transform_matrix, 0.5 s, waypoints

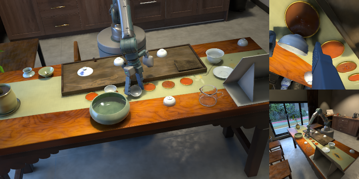R 570 -184 -1, 22 9 -97, -20 98 4, 82. Base. Camera 1690 -800 977, -70 36 -61, 50 86 -6
matrix: -0.955 -0.201 0.217 0.570 -0.187 0.979 0.087 -0.184 -0.230 0.043 -0.972 -0.001; gripper: 0.082
base: 0.000 0.000 0.000

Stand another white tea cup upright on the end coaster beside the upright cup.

matrix: -0.931 -0.131 -0.341 0.577 -0.155 0.987 0.046 -0.184 0.331 0.096 -0.939 0.001
